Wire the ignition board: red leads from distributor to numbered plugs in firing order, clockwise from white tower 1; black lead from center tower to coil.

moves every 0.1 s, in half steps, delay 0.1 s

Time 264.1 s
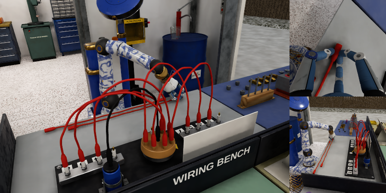C527 R545644534551583521545495411008t500482645i508507644m497508641e442570554

R502482499
R500462500494496502500t500526485i476478477m517480483
R497446499490492502500t500521489i483481484m510483489
R495436487483486505500i484482485
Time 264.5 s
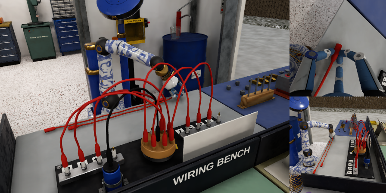C527 R545638534550585520547493412008t500482645i507507644m497508642e441570555

R489432474477480508500t500522488m510483489
R480438458473476509500t500524487i483481483m511483488
R473450446472476510500t500527484i480479480m514481485
R468460435472476510500t500530481i477478476m517479481
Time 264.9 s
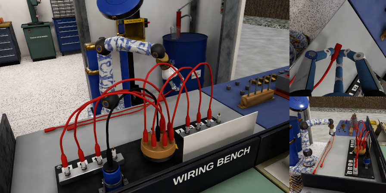C527 R542625527543590512560482422009t500482645i508507645m497508642e441570555

R466468430472476510500t500531480i476477474m518478480
R465474428472476510500t500530481
R465474428471476508500t500529482
R466476430471476508500
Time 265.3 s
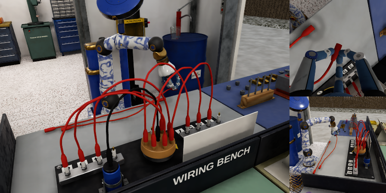C527 R534619512536593500574472439008t500482645i508507644m497507642e442570554

R464476431470476511500
R465476428470476511500i477476475m517478481
R465474428472476510500
R464476431472476510500
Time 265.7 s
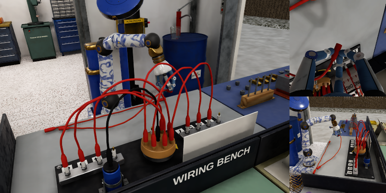C527 R527613497531594487585466460008t500482645i508507644m497507642e443570553

R464476431470476511500
R466476430469476509500m516478482
R466476430471476508500
R463474429472476510500t500530481i478475476m515478482
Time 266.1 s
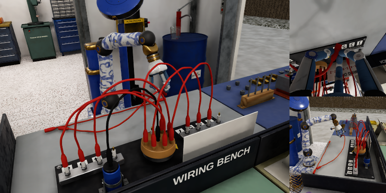C527 R519608482528592472593466484008t500482645i508507644m497507642e443570552

R463476429472476510500
R464476431469476509500t500527484i482476480m512479486
R462478431469476509500t500530481i479475476m515478482
R461480430471476508500m515478483
